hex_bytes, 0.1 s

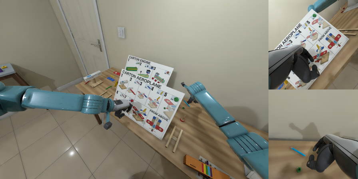R 424 505 429, -3 98 18, 98 0 18, 8, tips 17 31 106, 18 63 108, 6 44 75. L -49 440 293, 10 99 10, -74 14 -66, 5, tips 17 -32 106, 18 -62 108, 6 -43 74. Base. Head 3 41. Camera 570, 0 66 75, 100 0 0

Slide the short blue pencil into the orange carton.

8158208328167F47E8EBB800800800800800800800800800800800800800800800F12800800800800800800800800800800800800800800
